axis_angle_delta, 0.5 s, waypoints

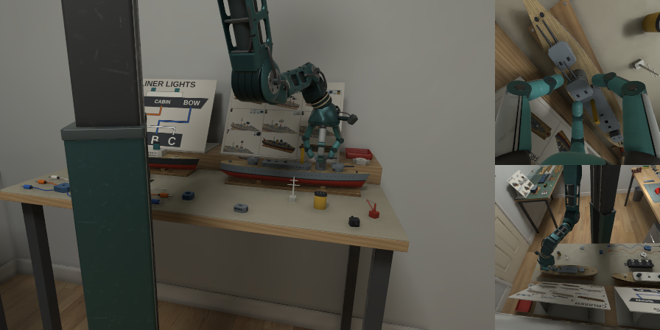R 440 244 106, 0 1 -100, -100 2 0, 50, tips 0 -33 152, 29 17 152, -29 17 152. Base. Camera -54 -598 322, 28 92 -26, 96 -29 2

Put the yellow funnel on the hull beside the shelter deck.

position: -2.5 -4.9 2.2; rotation: 0.49 -0.87 -0.07 19.2; gripper: 5.0; thumb: 0.0 -0.1 0.0; index: 0.0 0.0 0.0; middle: 0.0 0.0 0.0
base: 0.0 0.0 0.0
